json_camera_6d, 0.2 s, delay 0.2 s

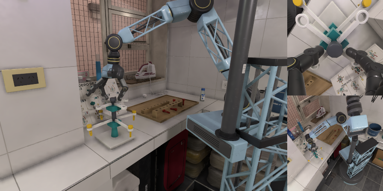R -165 5 892, -6 96 28, -100 -8 5, 47, tips 0 -37 176, 30 124 157, 0 34 178, -30 124 157. Base. Camera 503, 1 -96 -27
{"arm": {"position": [-0.165, 0.005, 0.892], "rotation": [-0.071, 0.271, -0.960, -0.995, -0.080, 0.051], "gripper": 0.047, "thumb": [0.000, -0.037, 0.176], "index": [0.030, 0.124, 0.157], "middle": [0.000, 0.034, 0.178], "ring": [-0.030, 0.124, 0.157]}, "base": [0.000, 0.000, 0.000]}

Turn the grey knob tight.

{"arm": {"position": [-0.165, 0.006, 0.893], "rotation": [0.600, 0.221, -0.769, -0.799, 0.111, -0.592], "gripper": 0.048, "thumb": [0.000, -0.036, 0.176], "index": [0.030, 0.124, 0.157], "middle": [0.000, 0.034, 0.178], "ring": [-0.030, 0.124, 0.157]}, "base": [0.000, 0.000, 0.000]}
